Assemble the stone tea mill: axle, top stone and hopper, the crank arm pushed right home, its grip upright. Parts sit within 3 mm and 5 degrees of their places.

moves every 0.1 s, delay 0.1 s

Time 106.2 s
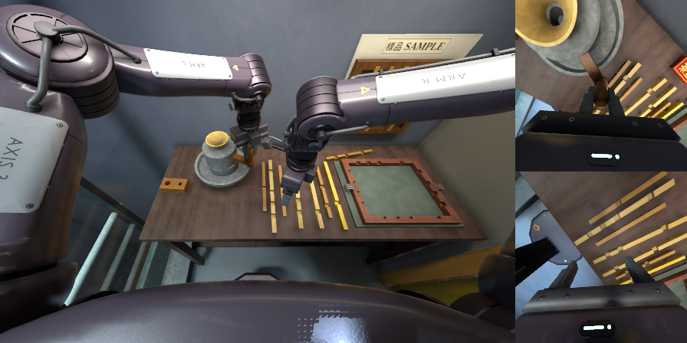C553 R525612317500600500544500590090e590517293 L493615356500600500587500550028e442522305 E500553

L499499499
hold
hold
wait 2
L499490499
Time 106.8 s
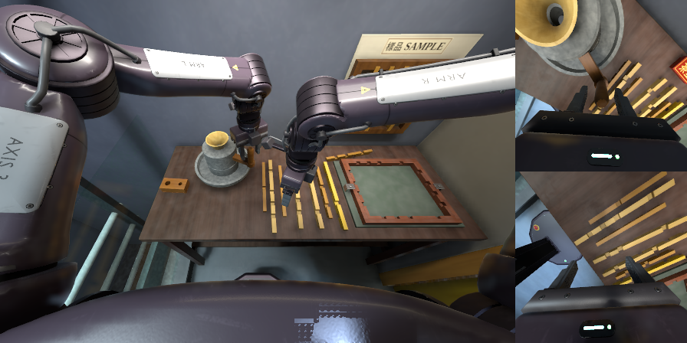C553 R525612317500600500544500590090e590517293 L493615356500600500587500550050e442522305 E500553

L499480498500500500540
L499469494500500500540
L500463488500500500540
L499466480500500500540
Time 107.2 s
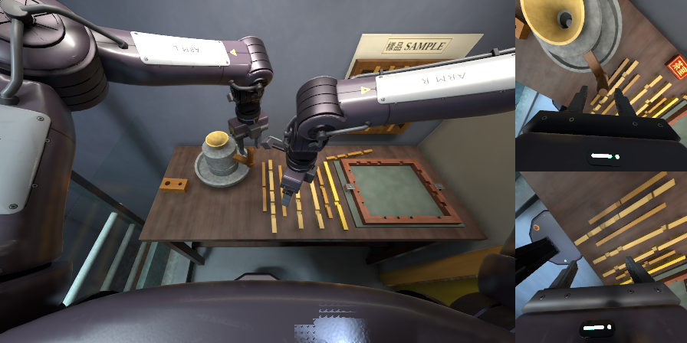C553 R525612317500600500544500590090e590517293 L493605354500600500587500550050e441518303 E500553

L499473472500500500540e490479487
L499482475500500500540e493479487
L500488482500500500527e497487492
L499494490
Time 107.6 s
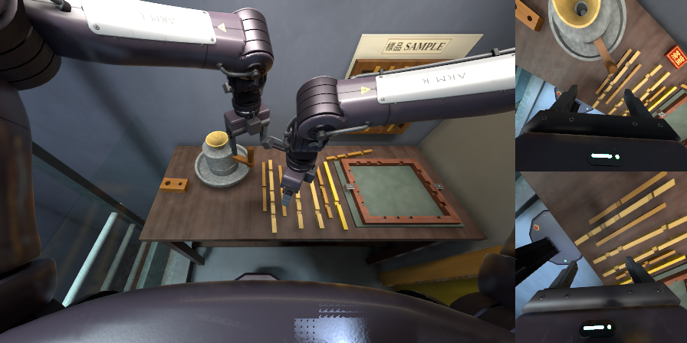C553 R525612317500600500544500590090e590517293 L493595345499600501587500550094e437509298 E500553

hold
hold
hold
L500500499
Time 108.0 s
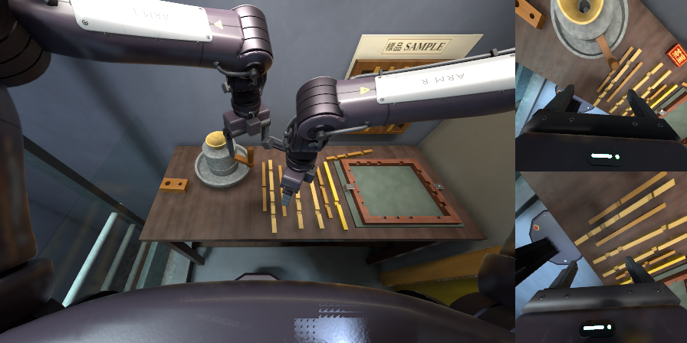C553 R525612317500600500544500590090e590517293 L493594343500600500587500550099e436507296 E500553

hold
hold
hold
hold
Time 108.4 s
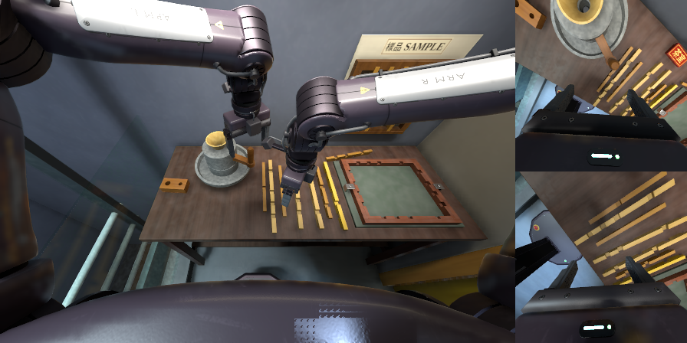C553 R525612317500600500544500590090e590517293 L493594344500600500587500550099e436507297 E500553

hold
hold
hold
hold
